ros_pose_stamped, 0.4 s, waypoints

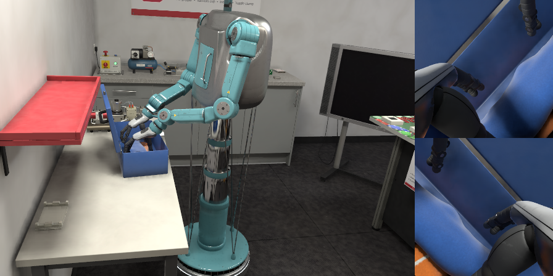R 429 -77 60, 9 1 -100, 99 13 9, 96, tips 15 -10 124, 21 104 125, 4 104 125. L 429 87 61, 9 -2 -100, -99 14 -10, 96, tips 15 11 124, 21 -104 125, 4 -104 125. Base. Camera 650 1617 768, -31 -87 -37, -95 31 6
right_pose: {position: {x: 0.4288, y: -0.0768, z: 0.0603}, orientation: {x: 0.657, y: 0.752, z: 0.034, w: 0.031}}
right_gripper: {position: 0.0960}
right_thumb: {thumb_x: 0.0152, thumb_y: -0.0103, thumb_z: 0.1236}
right_index: {index_x: 0.0209, index_y: 0.1042, index_z: 0.1248}
right_middle: {middle_x: 0.0037, middle_y: 0.1045, middle_z: 0.1250}
left_pose: {position: {x: 0.4291, y: 0.0870, z: 0.0615}, orientation: {x: -0.654, y: 0.755, z: -0.037, w: 0.030}}
left_gripper: {position: 0.0960}
left_thumb: {thumb_x: 0.0152, thumb_y: 0.0106, thumb_z: 0.1235}
left_index: {index_x: 0.0211, index_y: -0.1039, index_z: 0.1248}
left_middle: {middle_x: 0.0038, middle_y: -0.1043, middle_z: 0.1250}
base: {forward: 0.0000, left: 0.0000, turn_left: 0.000}

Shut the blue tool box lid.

right_pose: {position: {x: 0.4278, y: -0.0771, z: 0.1267}, orientation: {x: 0.656, y: 0.751, z: 0.052, w: 0.046}}
right_thumb: {thumb_x: 0.0153, thumb_y: -0.0101, thumb_z: 0.1237}
right_index: {index_x: 0.0209, index_y: 0.1044, index_z: 0.1248}
right_middle: {middle_x: 0.0038, middle_y: 0.1049, middle_z: 0.1248}
left_pose: {position: {x: 0.4277, y: 0.0880, z: 0.1280}, orientation: {x: -0.653, y: 0.754, z: -0.055, w: 0.046}}
left_thumb: {thumb_x: 0.0152, thumb_y: 0.0109, thumb_z: 0.1233}
left_index: {index_x: 0.0212, index_y: -0.1044, index_z: 0.1248}
left_middle: {middle_x: 0.0038, middle_y: -0.1044, middle_z: 0.1249}
base: {forward: 0.0000, left: -0.0001, turn_left: 0.000}
